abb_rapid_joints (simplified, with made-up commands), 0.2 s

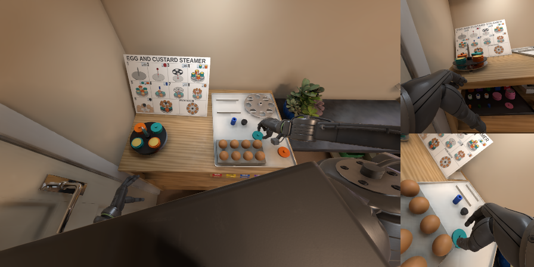R joints 55 101 -97 133 21 -32 68, 338 -369 101, 1 0 -100, 100 7 1, 17, tips 13 19 105, 12 60 106, 5 36 62, -8 34 55, -18 33 50. L joints -53 26 6 121 93 -17 -38, 264 216 9, 27 -57 -78, -96 -9 -27, 81, tips 13 10 103, 18 -89 104, 3 -90 105, -11 -90 102, -24 -88 86. Torso joints 798. Base. Head -15 60. Camera 115 -18 631, 48 -13 -87, -26 -97 0
T_ROB_R: MoveAbsJ [54.7,100.6,-96.9,132.7,20.6,-31.8,68.2], v10, fine, tool0;
T_ROB_R: g_MoveTo 16.6;
T_ROB_R: Set_thumb [12.6,18.9,104.7];
T_ROB_R: Set_index [12.5,60.1,105.7];
T_ROB_R: Set_middle [5.4,36.1,62.1];
T_ROB_R: Set_ring [-8.4,34.1,55.4];
T_ROB_R: Set_little [-17.6,32.6,49.6];
T_ROB_L: MoveAbsJ [-53.1,26.1,6.0,120.6,92.6,-17.0,-38.1], v10, fine, tool0;
T_ROB_L: g_MoveTo 80.6;
T_ROB_L: Set_thumb [12.6,10.4,103.3];
T_ROB_L: Set_index [17.7,-89.0,104.3];
T_ROB_L: Set_middle [3.3,-89.5,105.2];
T_ROB_L: Set_ring [-10.5,-90.1,102.1];
T_ROB_L: Set_little [-23.7,-87.9,85.7];
Set_torso [797.8];
Set_base [0.0,0.0,0.0];
Set_head [-14.9,60.0];

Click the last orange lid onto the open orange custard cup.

T_ROB_R: MoveAbsJ [57.0,108.6,-105.0,128.8,14.1,-22.3,72.5], v300, fine, tool0;
T_ROB_R: g_MoveTo 16.3;
T_ROB_R: Set_thumb [12.9,19.4,104.7];
T_ROB_R: Set_index [12.4,60.1,105.6];
T_ROB_R: Set_middle [5.3,36.2,62.2];
T_ROB_R: Set_ring [-8.5,34.1,55.5];
T_ROB_R: Set_little [-17.4,32.6,49.7];
T_ROB_L: MoveAbsJ [-53.2,26.2,6.0,120.8,92.3,-16.8,-37.7], v10, fine, tool0;
Set_torso [797.0];
Set_base [-0.2,0.1,0.0];
